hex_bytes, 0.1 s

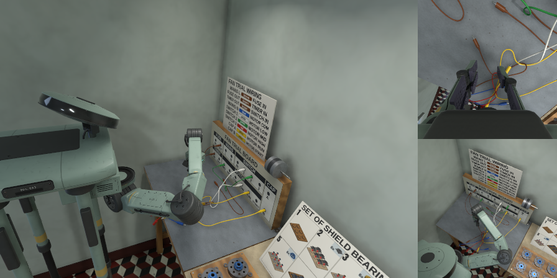R -18 740 1004, 6 99 10, 81 1 -58, 41. Base. Camera 867, 3 46 89, 100 -7 0

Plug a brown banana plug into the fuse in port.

8F179E84982D7F5688A8A800800800
